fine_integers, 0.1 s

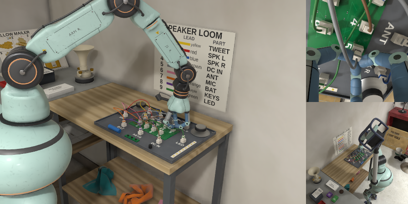R 464 -246 26, -2 12 -99, 98 -18 -4, 3, tips 0 -13 132, 1 9 129, -7 2 129. Base. Camera -412 -900 603, 69 61 -39, 67 -74 2
46396,-24578,2648,-23293,-19415,-964,338,0,-1330,13194,120,893,12946,-654,176,12851,0,0,0

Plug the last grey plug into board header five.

46516,-24435,2319,-23302,-19400,-959,0,0,-286,12570,-469,-233,12247,137,-112,12313,3,15,5
